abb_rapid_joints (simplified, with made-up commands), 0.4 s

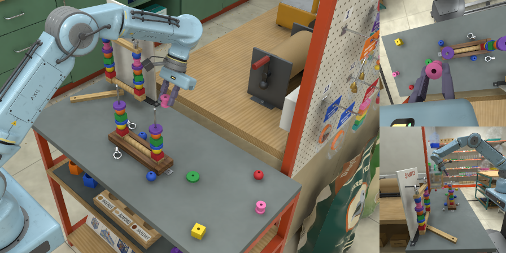R joints -1 46 -15 69 -35 117 -53, 587 -74 263, -49 -2 -87, -2 100 0, 25. Torso joints 577. Camera -66 -765 963, 57 51 -65, 68 -73 2
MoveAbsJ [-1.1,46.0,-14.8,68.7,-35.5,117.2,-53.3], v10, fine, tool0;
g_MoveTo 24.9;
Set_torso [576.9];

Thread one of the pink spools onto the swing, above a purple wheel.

MoveAbsJ [-1.9,44.8,-14.9,70.6,-34.7,117.2,-51.9], v30, fine, tool0;
g_MoveTo 0.0;
